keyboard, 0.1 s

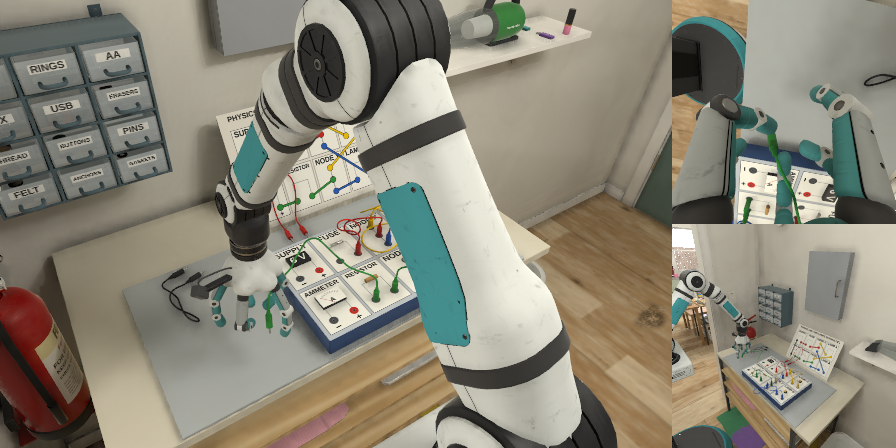R -138 696 588, -1 100 -7, 17 7 98, 36, tips 0 -26 133, 58 -19 152, 15 21 133, -15 21 133, -59 -19 151. Base. Camera 811, 1 63 77, 100 -1 0

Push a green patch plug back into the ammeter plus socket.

> f5 w1 k3 j1 index -4 1 -1 little 4 2 -1
